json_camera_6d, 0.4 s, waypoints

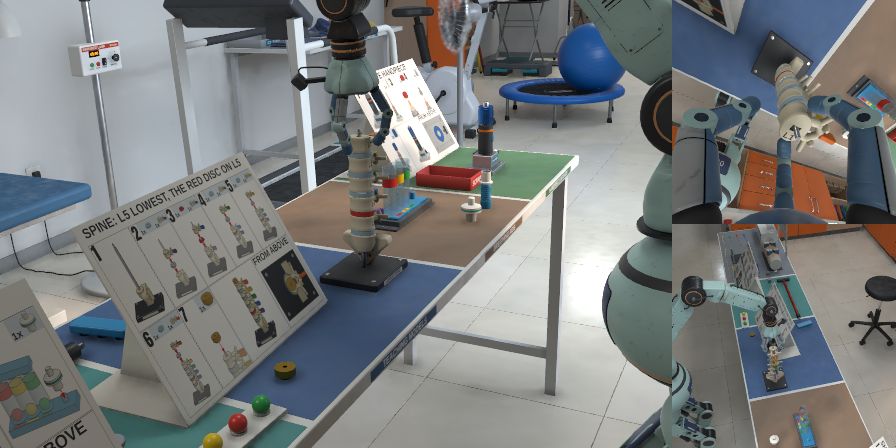R 36 -150 1430, 9 91 39, 43 -39 81, 58, tips 0 -37 147, 32 19 147, -32 19 147. Base. Camera 590, -5 -94 -32
{"arm": {"position": [0.036, -0.150, 1.430], "rotation": [-0.897, -0.096, 0.431, 0.432, -0.394, 0.812], "gripper": 0.058, "thumb": [0.000, -0.037, 0.147], "index": [0.032, 0.019, 0.147], "middle": [-0.032, 0.019, 0.147]}, "base": [0.000, 0.000, 0.000]}

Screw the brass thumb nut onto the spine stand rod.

{"arm": {"position": [0.024, -0.177, 1.389], "rotation": [-0.898, -0.103, 0.428, 0.433, -0.385, 0.815], "gripper": 0.051, "thumb": [0.000, -0.032, 0.147], "index": [0.030, 0.016, 0.147], "middle": [-0.028, 0.016, 0.147]}, "base": [0.001, 0.000, 0.000]}
